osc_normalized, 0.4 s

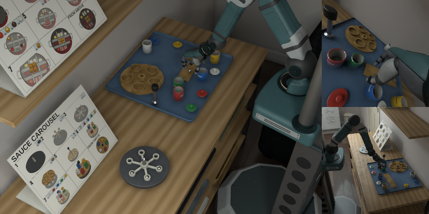R 535 20 95, 0 1 -100, 100 0 0, 25, tips 15 19 125, 16 74 125, 6 43 74. Base. Camera -294 1330 1473, 42 -55 -73, -79 -61 0

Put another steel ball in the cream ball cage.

[0.218, -0.553, -0.045, 0.001, -0.001, -0.265, 0.48, 0.000, 0.000, 0.000, 0.000, 0.000, 0.000, 0.000, 0.000, 0.000, 0.000, 0.000, 0.000]
